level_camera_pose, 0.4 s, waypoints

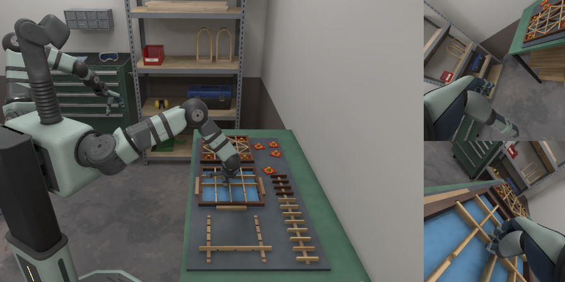R 63 804 1069, 0 100 5, -3 -5 100, 0, tips 11 33 104, 19 46 105, 2 46 105, -8 36 47. L -457 581 1350, 0 100 0, -49 0 -87, 81, tips 13 10 103, 18 -89 104, 3 -89 105, -11 -90 102. Base. Camera 834, 0 48 88, 100 -1 0
R516701517500600505497495600000t500500500i500500500m500500500r500500500 L386645588500600500451500413081t500500500i500500500m500500500r500500500 B500500500

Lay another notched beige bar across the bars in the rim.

R516702517500600504497496600002t500499500i500501500m500501501
